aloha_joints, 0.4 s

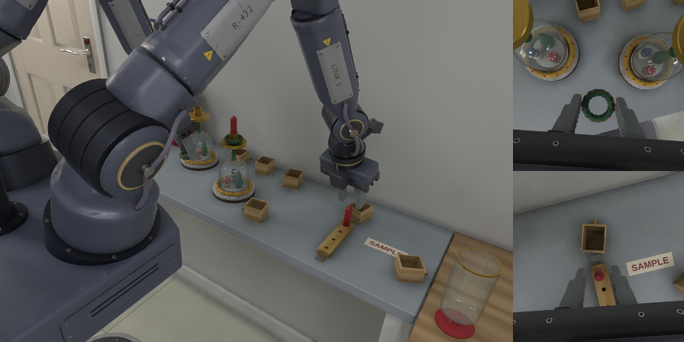R joints 2 46 -26 103 25 9 -36, 517 -352 84, 34 -5 -94, -15 -99 0, 32. L joints -37 51 -24 119 -14 2 15, 439 61 99, 30 -11 -95, -33 -94 0, 45. Torso joints 507. Base. Camera -190 -594 556, 71 50 -50, 59 -81 3
[-0.654, 0.894, -0.424, 2.069, -0.239, 0.026, 0.260, 0.41, 0.033, 0.794, -0.462, 1.793, 0.444, 0.149, -0.628, 0.29, 0.507, 0.000, 0.000, 0.000]

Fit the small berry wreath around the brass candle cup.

[-0.518, 0.687, -0.340, 1.913, -0.320, 0.345, 0.217, 0.39, 0.031, 0.793, -0.465, 1.794, 0.444, 0.150, -0.627, 0.29, 0.507, 0.000, 0.000, 0.000]
